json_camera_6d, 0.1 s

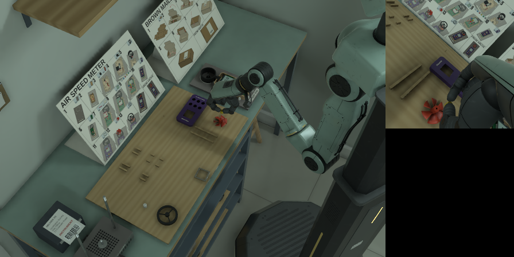R 110 -66 1823, 1 60 80, -93 -28 22, 0, tips 22 42 129, 25 67 131, 8 53 80, -13 50 72. Base. Camera 2288, -1 -59 -81
{"arm": {"position": [0.110, -0.066, 1.823], "rotation": [-0.361, 0.745, -0.561, -0.932, -0.284, 0.224], "gripper": 0.000, "thumb": [0.022, 0.042, 0.129], "index": [0.025, 0.067, 0.131], "middle": [0.008, 0.053, 0.080], "ring": [-0.013, 0.050, 0.072]}, "base": [0.000, 0.000, 0.000]}

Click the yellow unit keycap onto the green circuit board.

{"arm": {"position": [0.135, -0.113, 1.858], "rotation": [-0.618, 0.640, -0.457, -0.786, -0.493, 0.372], "gripper": 0.000, "thumb": [0.022, 0.046, 0.128], "index": [0.025, 0.063, 0.129], "middle": [0.008, 0.053, 0.080], "ring": [-0.013, 0.049, 0.072]}, "base": [0.000, 0.000, 0.000]}
